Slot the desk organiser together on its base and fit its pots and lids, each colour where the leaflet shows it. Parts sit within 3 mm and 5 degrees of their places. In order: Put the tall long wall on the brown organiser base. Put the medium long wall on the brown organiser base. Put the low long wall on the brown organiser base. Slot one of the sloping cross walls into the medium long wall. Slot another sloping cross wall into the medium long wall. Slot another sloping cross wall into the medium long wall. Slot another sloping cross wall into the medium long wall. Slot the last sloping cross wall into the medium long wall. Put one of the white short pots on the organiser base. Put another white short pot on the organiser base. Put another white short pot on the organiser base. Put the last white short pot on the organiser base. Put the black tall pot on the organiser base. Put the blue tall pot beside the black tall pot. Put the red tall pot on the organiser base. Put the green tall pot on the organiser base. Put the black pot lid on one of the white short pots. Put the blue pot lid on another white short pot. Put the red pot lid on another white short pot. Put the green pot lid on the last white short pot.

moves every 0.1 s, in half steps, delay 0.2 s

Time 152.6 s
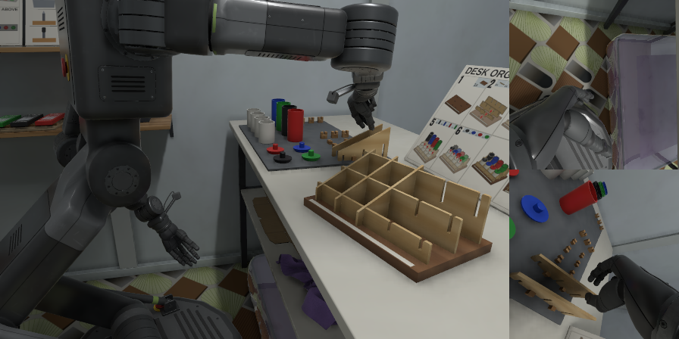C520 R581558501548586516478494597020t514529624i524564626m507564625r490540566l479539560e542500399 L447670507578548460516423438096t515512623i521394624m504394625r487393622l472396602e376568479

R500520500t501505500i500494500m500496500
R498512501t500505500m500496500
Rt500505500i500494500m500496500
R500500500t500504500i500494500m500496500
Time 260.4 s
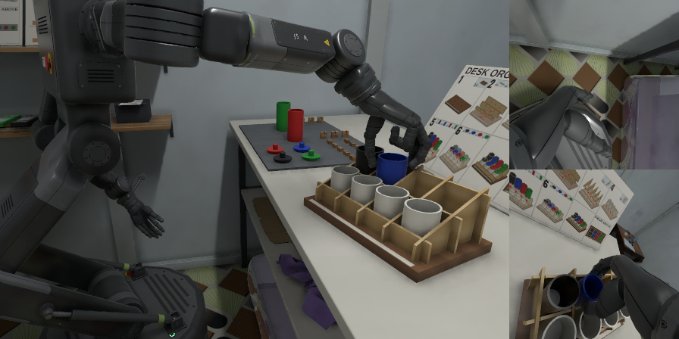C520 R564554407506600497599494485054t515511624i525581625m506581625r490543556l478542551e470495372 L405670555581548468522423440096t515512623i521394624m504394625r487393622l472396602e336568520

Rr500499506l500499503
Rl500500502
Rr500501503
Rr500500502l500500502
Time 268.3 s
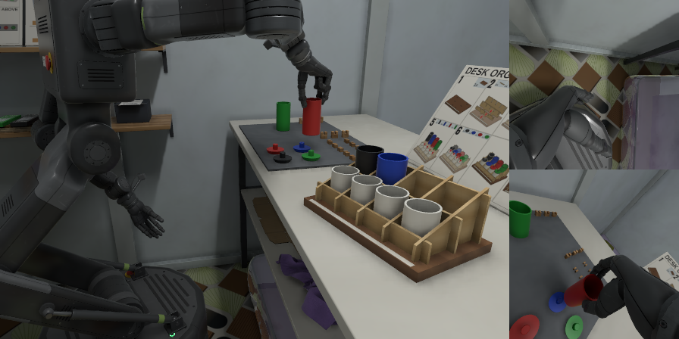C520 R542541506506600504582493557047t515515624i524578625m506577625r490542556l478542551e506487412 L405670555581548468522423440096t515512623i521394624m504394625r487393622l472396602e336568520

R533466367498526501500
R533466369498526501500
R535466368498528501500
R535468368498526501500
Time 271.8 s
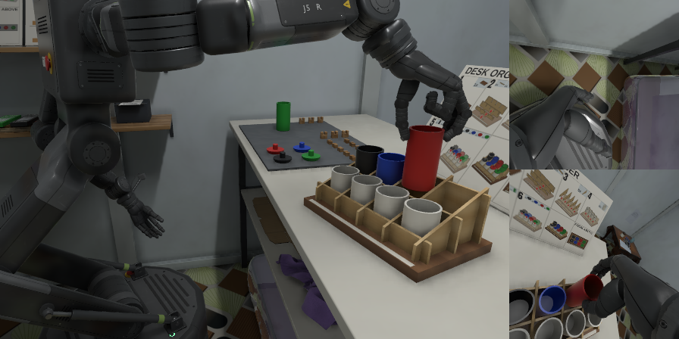C520 R571538394506600499599494485047t515515624i524578625m506577625r490542556l478542551e470496372 L405670555581548468522423440096t515512623i521394624m504394625r487393622l472396602e337568520

R500542504
R500542504
R500540504
R501530502
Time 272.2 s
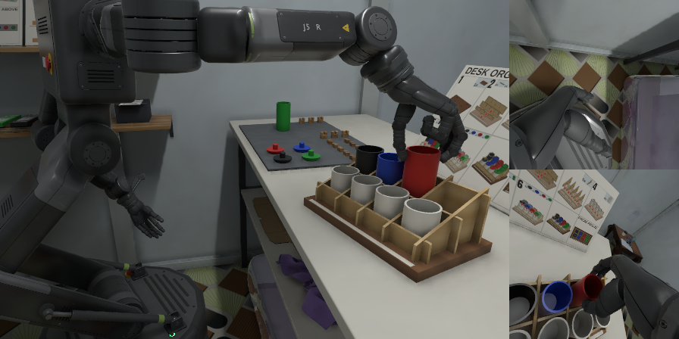C520 R571547393506600499599494485047t515515624i524578625m506577625r490542556l478542551e469497372 L405670555581548468522423440096t515512623i521394624m504394625r487393622l472396602e337568519

R501520502
hold
R499502503
hold
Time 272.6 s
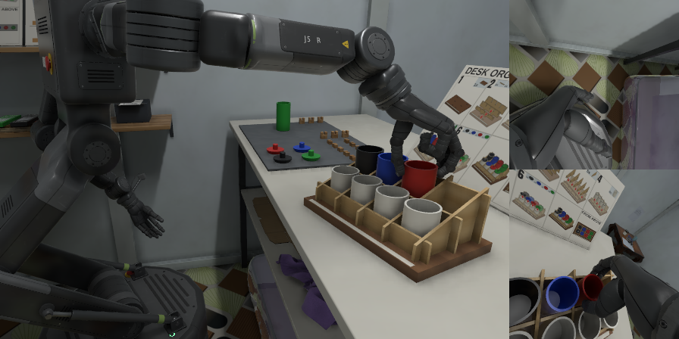C520 R571553394506600499599494485047t515515624i524578625m506577625r490542556l478542551e470496372 L405670555581548468522423440096t515512623i521394624m504394625r487393622l472396602e337568519

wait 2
Rt500508499i500496499m500496499
Rt500501500i500499500m500499500
Rt500499500i500501500m500501500
Rt500499500i500502500m500502500
Rt500498500i500503500m500502500
Rt500497500i500503500m500503500
Rt500495500i500505500m500506500r500500503l500499501
R501498502r500499504l501498505
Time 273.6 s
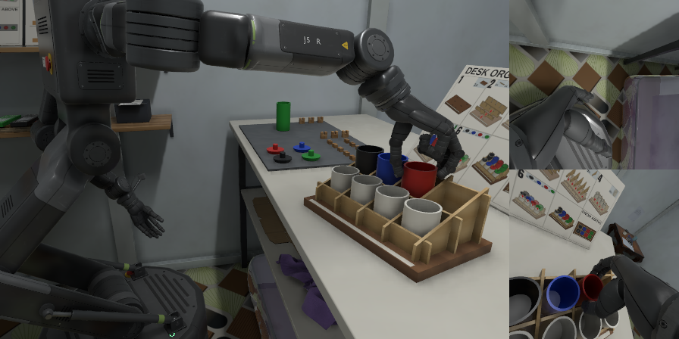C520 R571553394506600499599494485052t515513624i524580625m506579625r490542556l478542551e470496372 L405670555581548468522423440096t515512623i521394624m504394625r487393622l472396602e337568519

Rr501497505l500499504
Rr500499505l500499503
Rr500500504l500500502
Rr500501503
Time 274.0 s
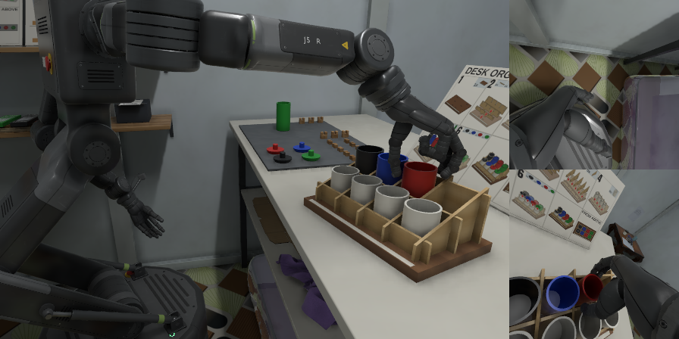C520 R571553393506600499599494485061t515508624i524585625m506585625r490541560l478540555e470496372 L405670555581548468522423440096t515512623i521394624m504394625r487393622l472396602e337568519

Rr500500502l501500502
Rr500500502
Rl500500502
R499494503
R499468507500498500500
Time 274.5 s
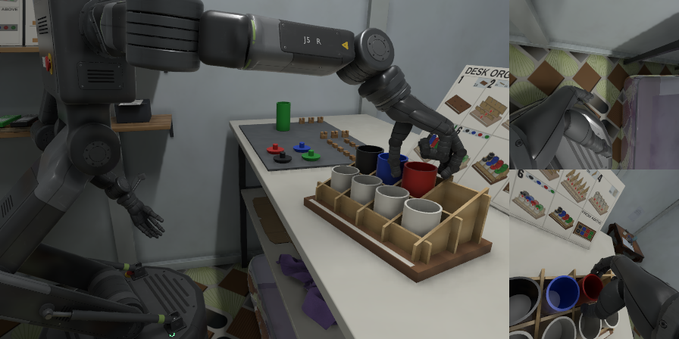C520 R571553393506600499599494485062t515508624i524585625m506585625r490540565l479540558e470496372 L405670555581548468522423440096t515512623i521394624m504394625r487393622l472396602e337568519

R497444517
R487446559500492500500
R478464602498484501500t500498500i500503500m500503500l501499501
R472484629498480501500t500497500
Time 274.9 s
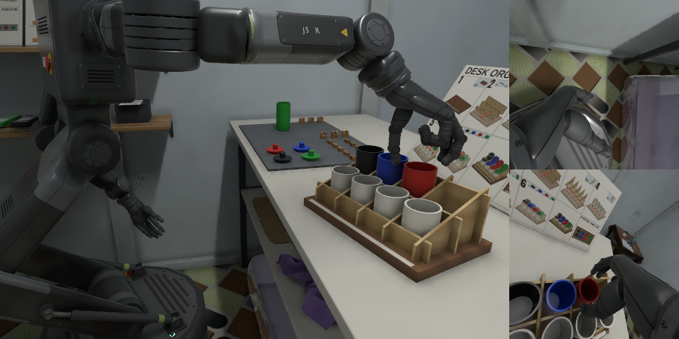C520 R570546396507600499599493486062t515508624i524585625m506585625r490541566l478540559e469496372 L405670555581548468522423440096t515512623i521394624m504394625r487393622l472396602e337568519

R469496637500480500500i500503500
R469502637500480500500t500499500
R467504637501478502500
R467502637501478502500
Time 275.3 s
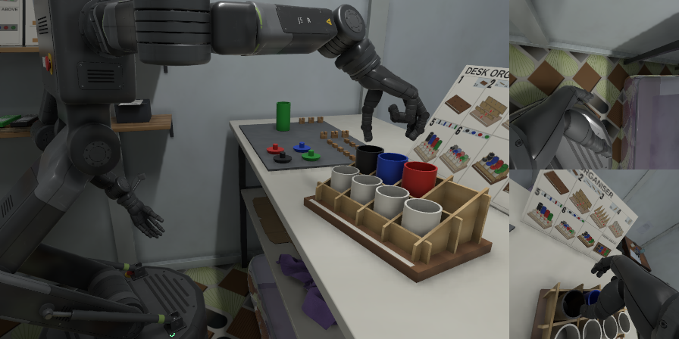C520 R564543421507600499600493499067t515505624i524588625m506588625r490541566l479539560e473495374 L405670555581548468522423440096t515512623i521394624m504394625r487393622l472396602e337568519

R466502636500478500500
R469502637500480500500
R468504635500480500500e559480554 Le499498498
R469502637500480500500
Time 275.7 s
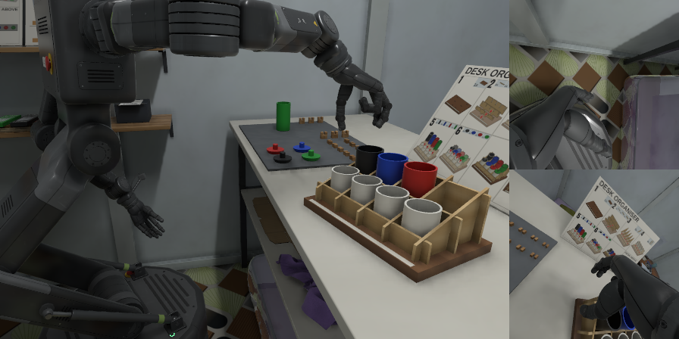C520 R558544449507600500599493515067t515505624i524588625m506588625r490541566l479539560e482493380 L405670555581548468522423440096t515512623i521394624m504394625r487393622l472396602e337568519

R470498634500480500500
R466506636501478502500
R468504635502478499500
R467502637502478499500
